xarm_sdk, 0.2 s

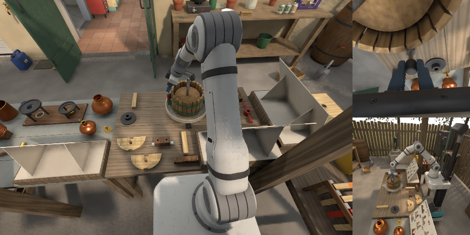R 659 135 217, 10 36 -93, -97 26 -1, 18. Base. Head -5 53. Camera -2 144 819, 60 -5 -80, -8 -100 0
arm.set_servo_cartesian([658.9, 135.0, 217.4, -179.5, 22.0, -104.6])
arm.set_gripper_position(141)
base.move(0.0, 0.0, 0.0)
head.move(-4.7, 53.2)

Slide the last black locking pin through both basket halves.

arm.set_servo_cartesian([658.6, 134.6, 208.1, -179.6, 21.9, -104.7])
arm.set_gripper_position(2)
base.move(0.2, 0.0, 0.0)
head.move(-4.8, 53.2)
